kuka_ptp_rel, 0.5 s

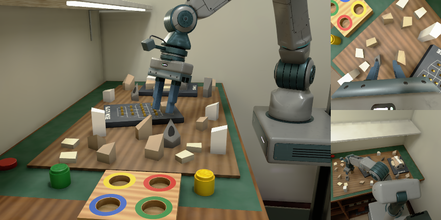R joints -61 23 -28 101 21 44 -31, 477 356 107, 17 21 -96, 81 -59 2, 38. Torso joints 390. Base. Camera 372 1103 334, 13 -95 -30, -99 -13 0

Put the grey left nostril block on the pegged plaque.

PTP_REL {A1 -1.42, A2 0.17, A3 1.77, A4 -0.32, A5 -0.59, A6 0.81, A7 -0.36}
